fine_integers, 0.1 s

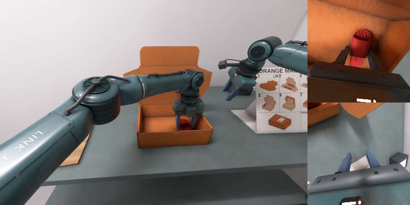R 594 -322 139, 41 2 -91, 91 -9 41, 45. L 509 -129 27, 1 -3 -100, 8 -100 3, 56. Base. Head 1 30. Camera 120 2 361, 87 2 -50, 2 -100 0
59399,-32212,13893,20901,19172,4682,4468,50885,-12905,2666,31122,1210,136,5568,0,0,0,196,5194

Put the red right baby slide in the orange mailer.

59394,-32205,13894,20899,19174,4681,4468,50864,-12918,2723,31125,1205,142,6070,2,-1,2,196,5193
